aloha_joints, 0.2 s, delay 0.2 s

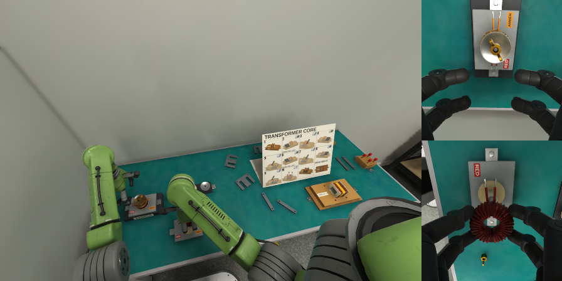R joints -38 -37 84 55 46 -128 83, 358 23 117, 0 1 -100, 100 2 0, 39, tips 18 -27 146, 18 28 146, -18 28 146, -18 -28 146. L joints 10 -11 69 53 56 -143 47, 503 270 158, 0 0 -100, -100 0 0, 47, tips 19 32 131, 18 -32 131, -18 -32 131, -18 32 130. Torso joints 795. Base. Head -12 46. Camera 111 -16 823, 68 -14 -72, -21 -98 0
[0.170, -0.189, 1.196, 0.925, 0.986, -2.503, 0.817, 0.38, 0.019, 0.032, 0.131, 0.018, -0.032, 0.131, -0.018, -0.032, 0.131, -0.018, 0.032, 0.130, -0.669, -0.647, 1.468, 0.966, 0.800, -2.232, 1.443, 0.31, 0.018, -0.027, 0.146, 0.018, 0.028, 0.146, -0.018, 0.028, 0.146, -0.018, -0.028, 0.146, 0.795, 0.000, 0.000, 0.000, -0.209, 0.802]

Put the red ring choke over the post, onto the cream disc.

[0.170, -0.191, 1.196, 0.926, 0.986, -2.503, 0.818, 0.38, 0.019, 0.032, 0.131, 0.018, -0.032, 0.131, -0.018, -0.032, 0.131, -0.018, 0.032, 0.131, -0.701, -0.576, 1.385, 0.923, 0.747, -2.146, 1.428, 0.19, 0.018, -0.017, 0.142, 0.019, 0.013, 0.142, -0.017, 0.013, 0.142, -0.017, -0.013, 0.143, 0.795, 0.000, 0.000, 0.000, -0.208, 0.802]
